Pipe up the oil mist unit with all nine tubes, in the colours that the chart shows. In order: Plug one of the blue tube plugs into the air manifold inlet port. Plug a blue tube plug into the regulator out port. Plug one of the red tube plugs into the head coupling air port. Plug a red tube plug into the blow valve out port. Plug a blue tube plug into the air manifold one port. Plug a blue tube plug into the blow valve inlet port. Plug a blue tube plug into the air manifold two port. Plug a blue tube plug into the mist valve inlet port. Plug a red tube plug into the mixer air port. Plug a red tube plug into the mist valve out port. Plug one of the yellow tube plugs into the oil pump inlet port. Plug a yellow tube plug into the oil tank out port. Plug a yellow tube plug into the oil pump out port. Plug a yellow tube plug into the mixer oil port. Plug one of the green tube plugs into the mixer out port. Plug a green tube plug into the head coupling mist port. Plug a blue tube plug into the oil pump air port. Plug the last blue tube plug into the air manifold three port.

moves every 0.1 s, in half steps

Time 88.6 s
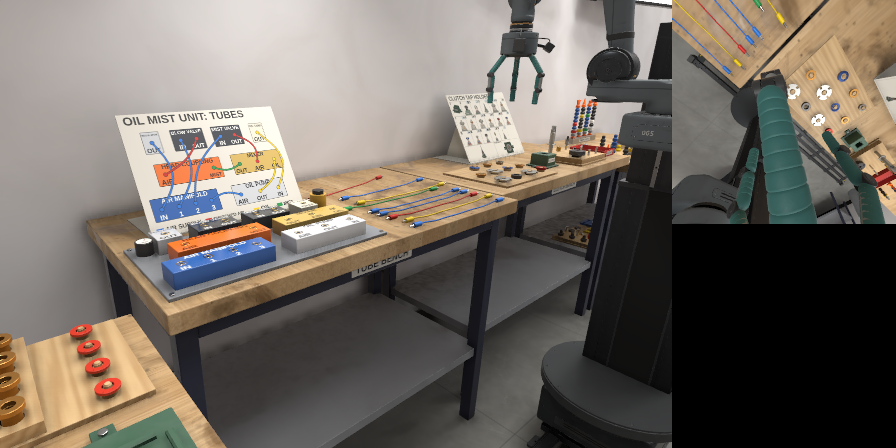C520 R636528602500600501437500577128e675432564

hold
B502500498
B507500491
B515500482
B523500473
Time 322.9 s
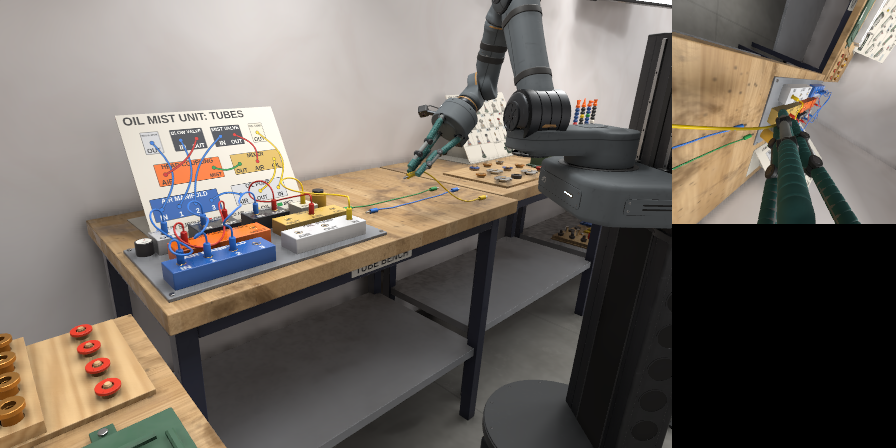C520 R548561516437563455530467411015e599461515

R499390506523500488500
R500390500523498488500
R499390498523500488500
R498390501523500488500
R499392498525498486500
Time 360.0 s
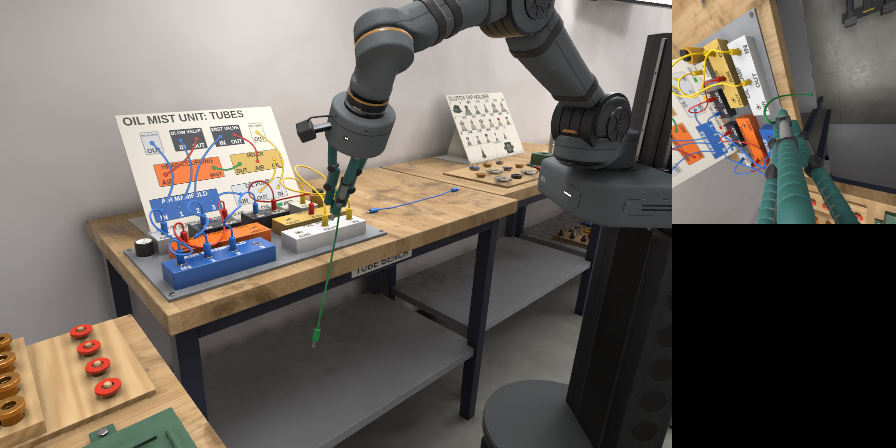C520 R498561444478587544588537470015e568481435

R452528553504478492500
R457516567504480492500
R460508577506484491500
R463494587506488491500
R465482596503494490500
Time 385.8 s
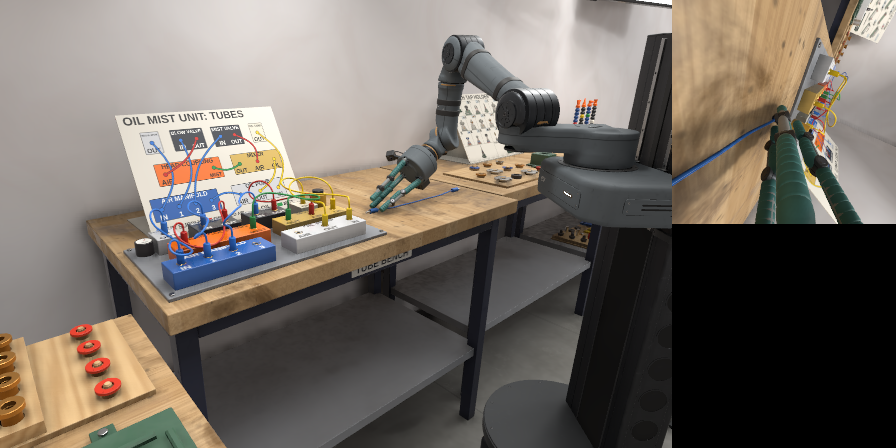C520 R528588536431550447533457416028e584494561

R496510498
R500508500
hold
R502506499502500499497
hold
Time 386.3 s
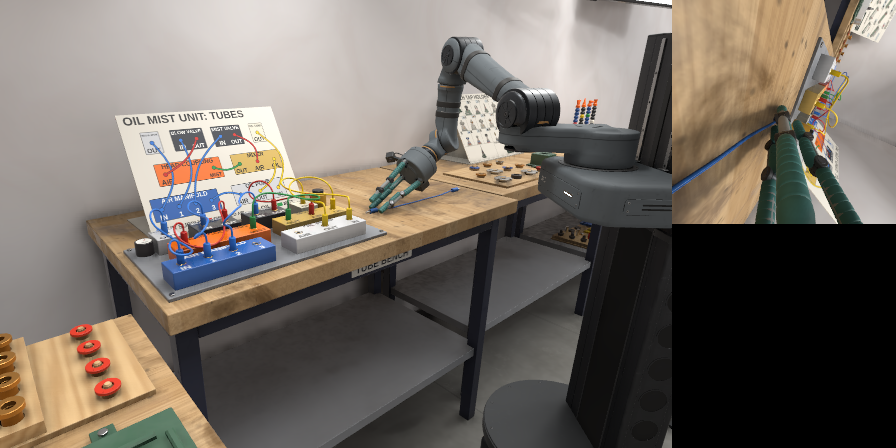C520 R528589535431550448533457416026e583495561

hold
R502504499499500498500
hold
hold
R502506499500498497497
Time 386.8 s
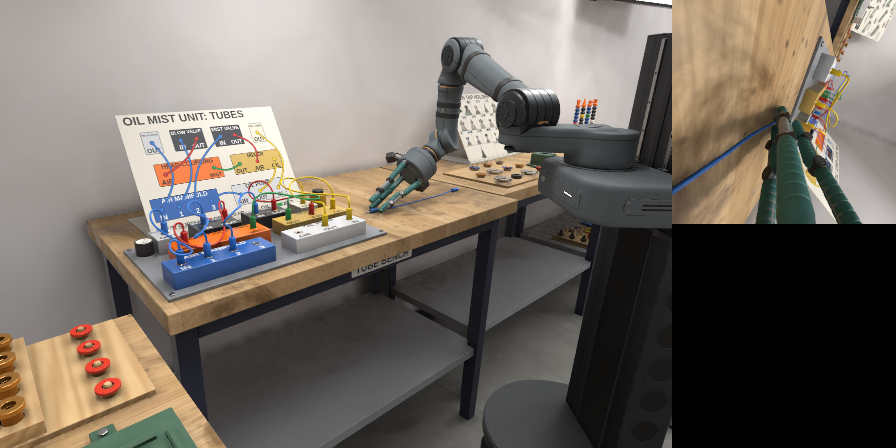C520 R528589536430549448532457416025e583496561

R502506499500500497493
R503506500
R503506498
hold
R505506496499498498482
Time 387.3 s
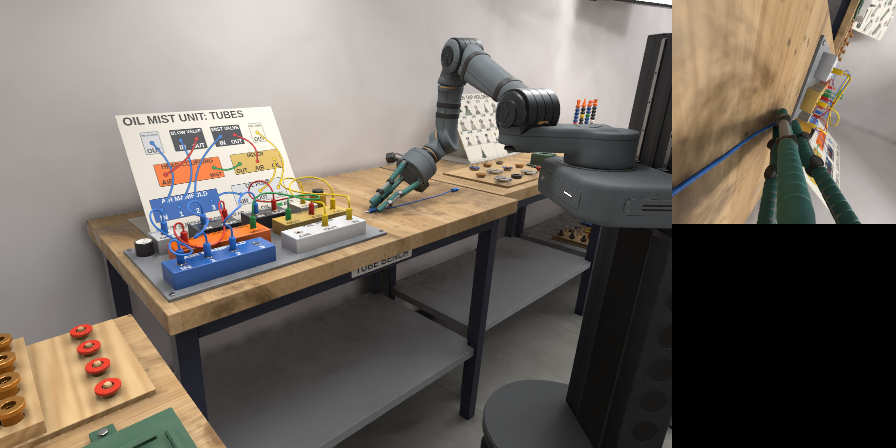C520 R527590536430549449532457416018e583496562

hold
R505506496500498497500
hold
hold
hold
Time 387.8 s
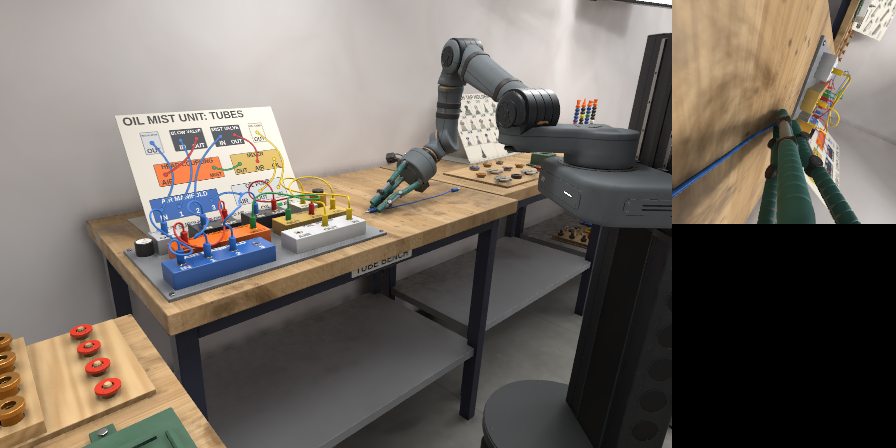C520 R528590536430549448532457416015e583496562

hold
hold
R502504496
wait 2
R502488496
R501470494
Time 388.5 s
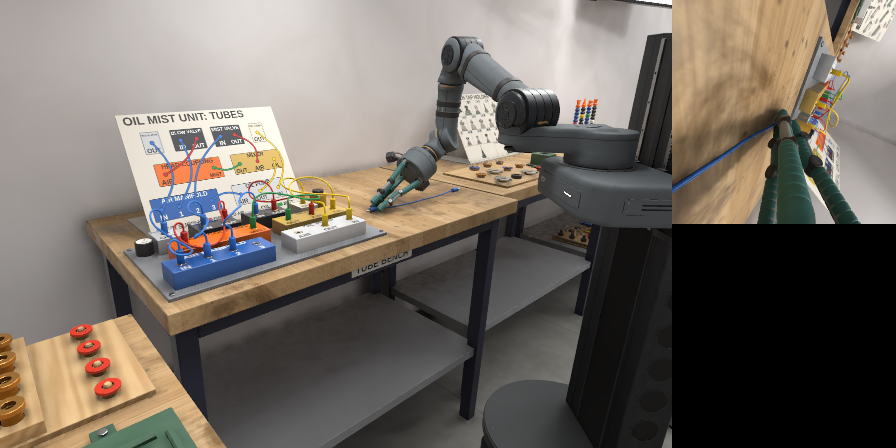C520 R528588536431550448532457416015e583495561

R496446495
R494434495
R495454496
hold
R500498500
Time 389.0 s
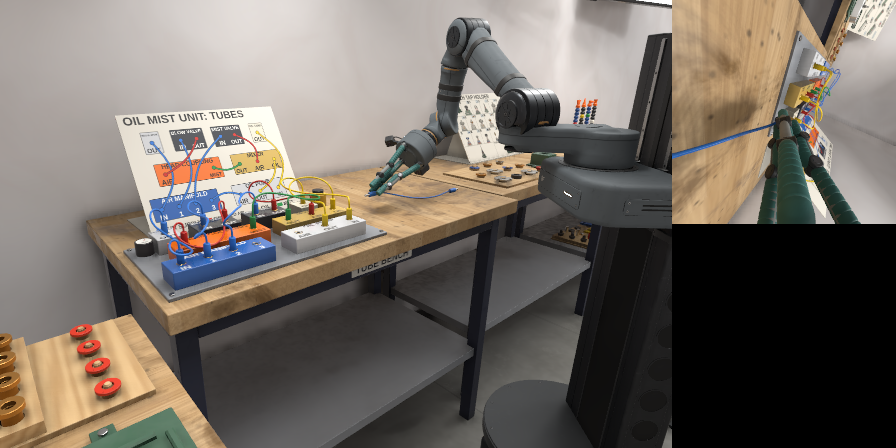C520 R527578535431550448532457416015e584485555

hold
hold
R500494500502500499500
R500462503509500496500
R500424503520500490500
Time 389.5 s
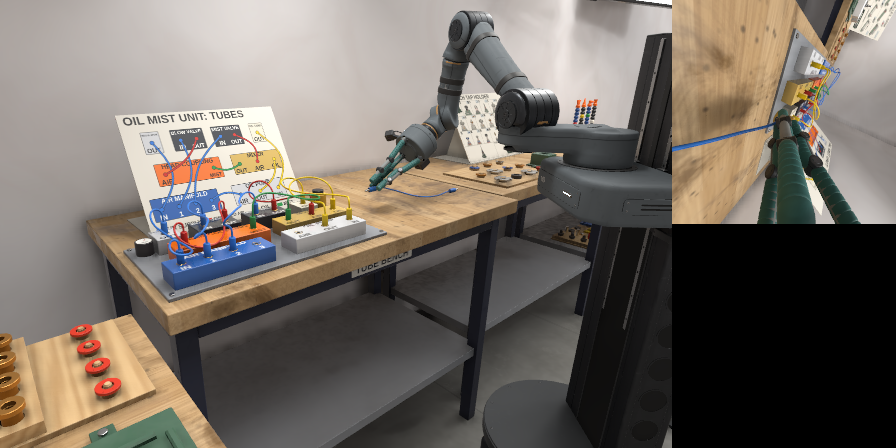C520 R527574535431552449531458415015e585481552

R502400499526500488500
R502394499526498488500
R500394503526498488500
R498394504526498488500
R498392501526500488500
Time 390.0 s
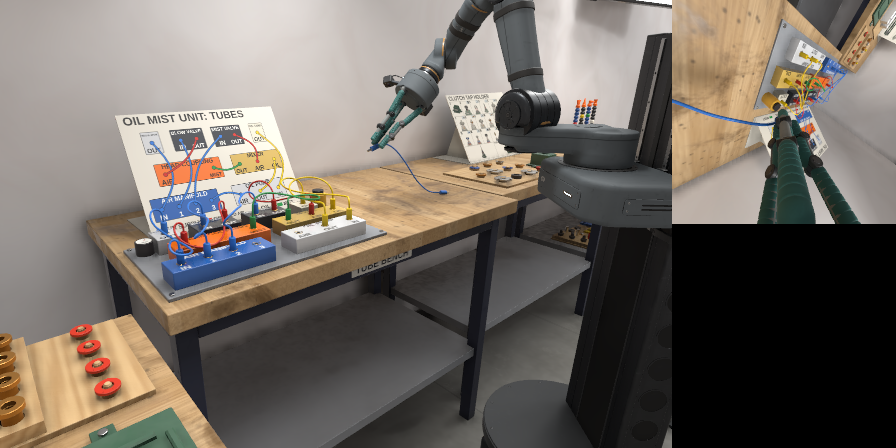C520 R527546536439571466527478406015e594458519

R500392503526500488500
R500392503525500486500e523488423
R499394498525498486500
R502398486528496487500
R509406468532494486500
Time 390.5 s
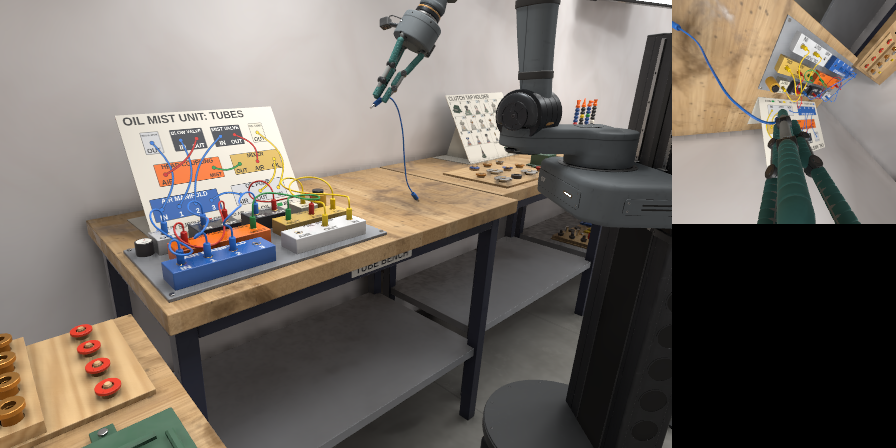C520 R528515534450586488527502404015e601455498

R515426444532492486500
R519448418531490484500
R521472404528488484500
R523492398525488486500
R527504395523486488500
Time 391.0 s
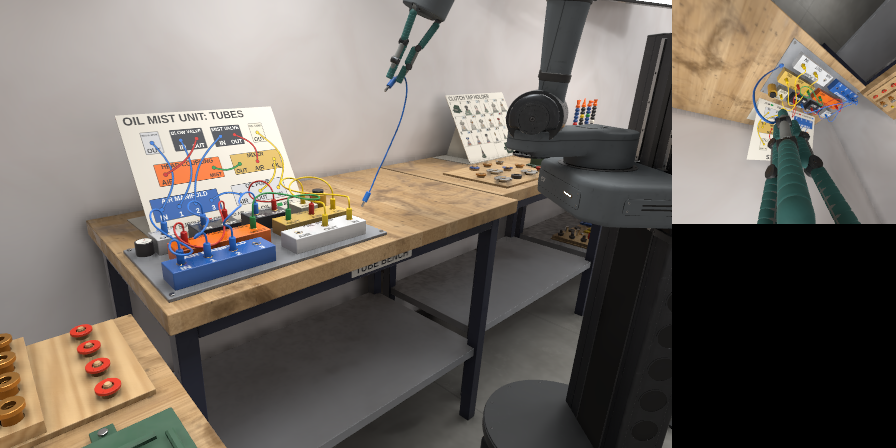C520 R534506511461592508537524410015e611455479

R528508394522486489500
R527508395520486487500
R525508396520486487500
R522510396520486487500
R518514394520486487500
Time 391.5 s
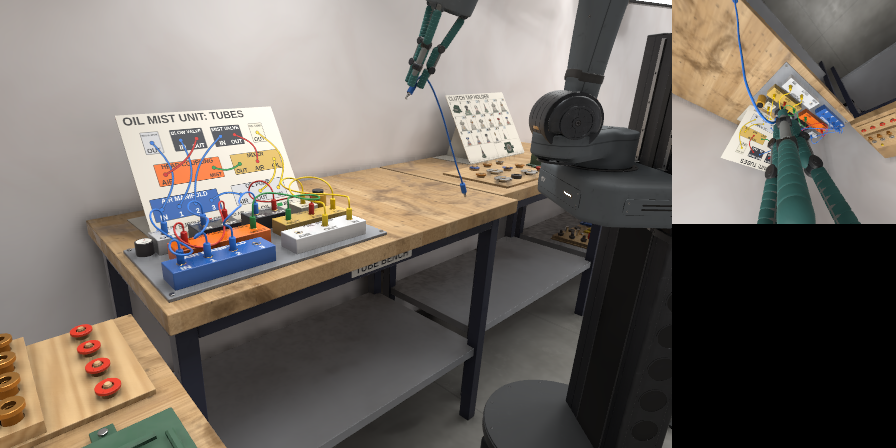C520 R540508486468592521549535420015e621455466

R505524396520486487500
R491536402519486488500
R473548413516484491500
R457556422513484490500
R444564435510486493500
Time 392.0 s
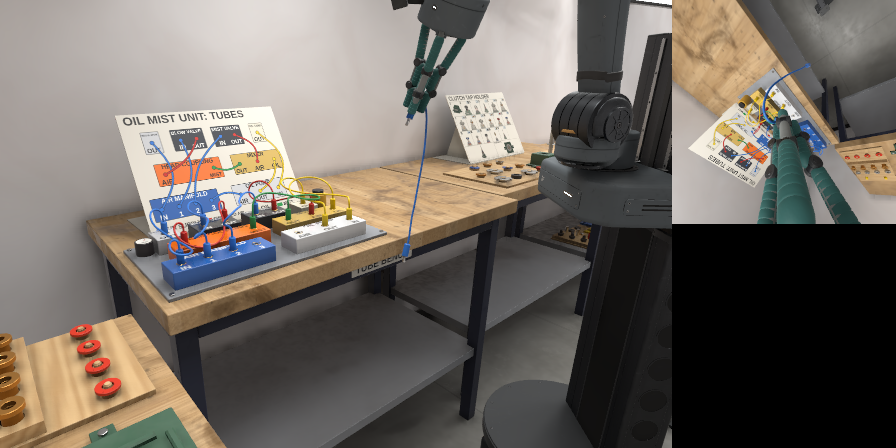C520 R535520459475591534564542436015e610455456

R435568446508488494500
R433570453506486495500
R431570454505486494500
R429570455504488495500
R427570455505488496500
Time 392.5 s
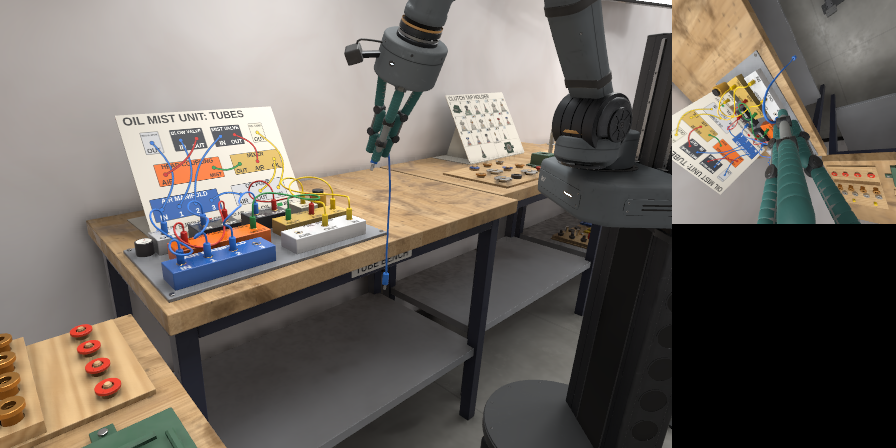C520 R518537447477589538572542445015e588463444

R426570458506486495500
R427568462506484495500
R428566471505484494500
R431562484507482492500
R434556505507480492500
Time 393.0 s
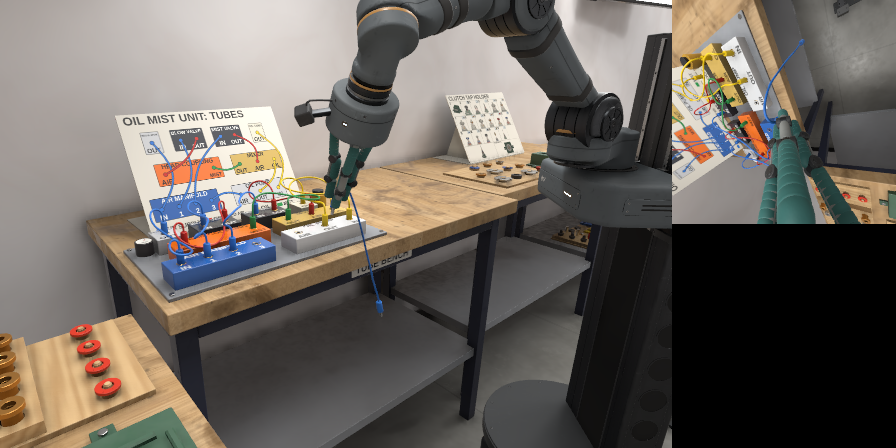C520 R498557437478588543583540461015e567480433

R440548523507478492500
R447536542507478492500
R455524556506478491500
R465512574506480488500
R475502586506484485500
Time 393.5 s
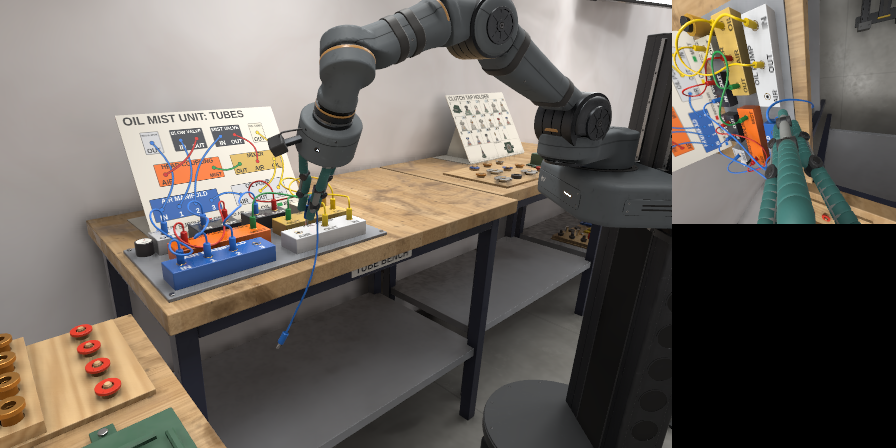C520 R486564451478587545592533481015e557488439

R483498590505492484500
R487504582505498486500
R481522552504500492500
R477536520
R484528502
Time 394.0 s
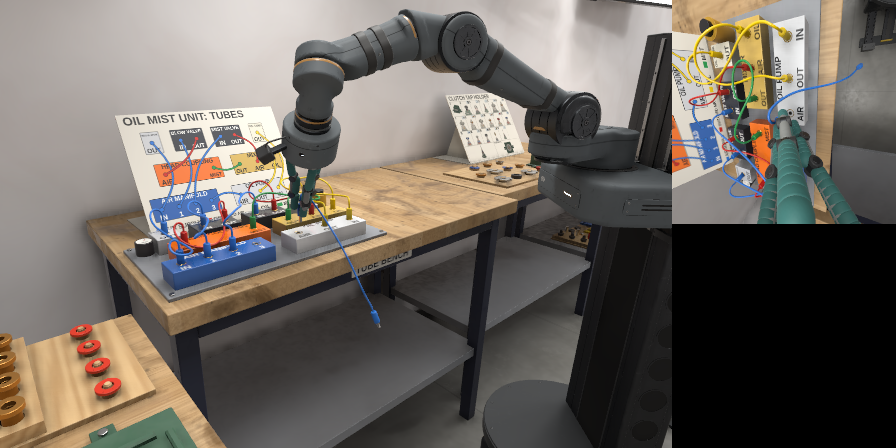C520 R482568465485587547595525483015e549494448

R493510500
hold
R500498500
hold
hold
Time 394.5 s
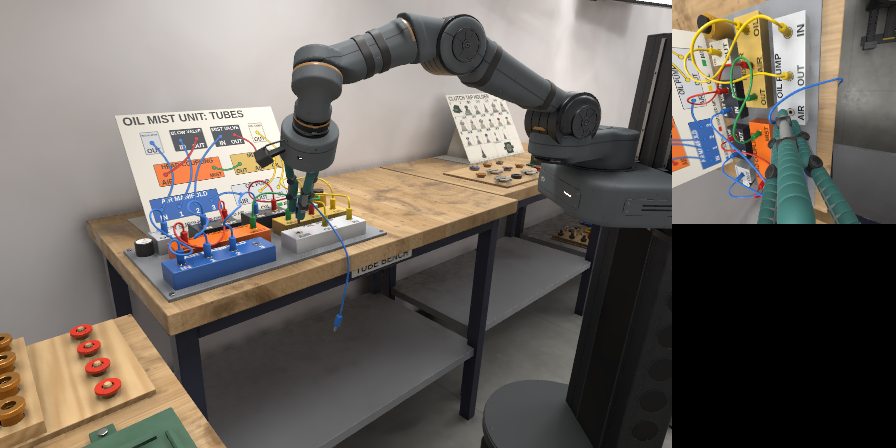C520 R481569465484587547595526484015e548495448

hold
hold
hold
hold
hold
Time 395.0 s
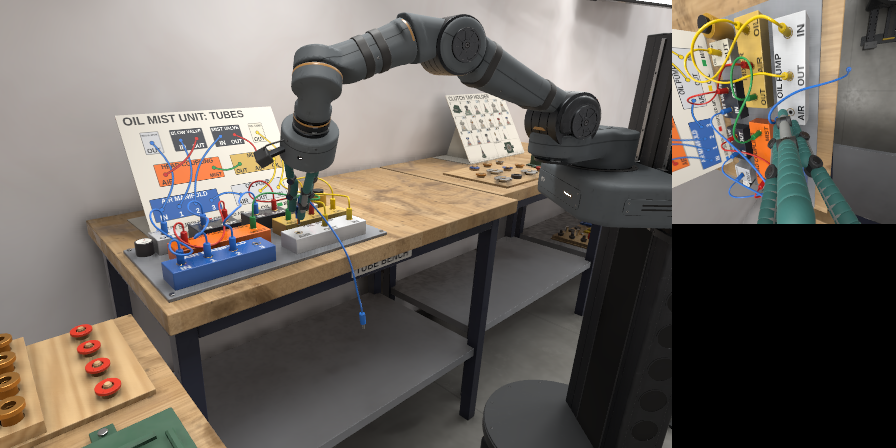C520 R481569465484587547595526484015e548495448

hold
hold
hold
hold
hold
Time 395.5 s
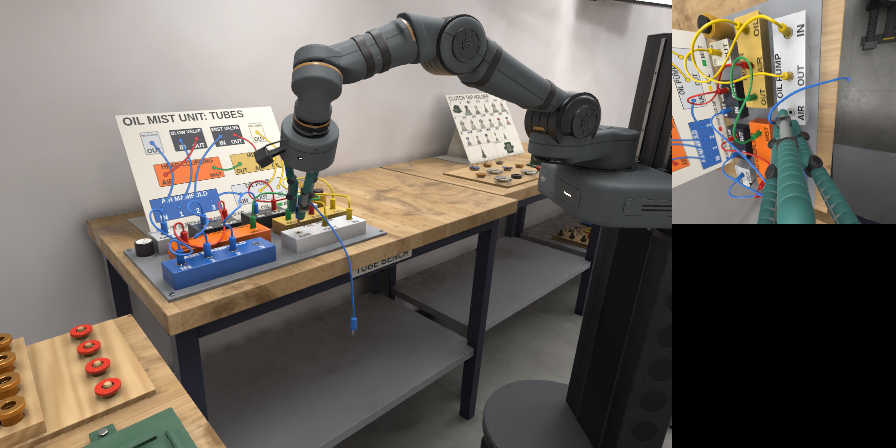C520 R481569465484587547595526484015e548495448

hold
hold
hold
hold
hold
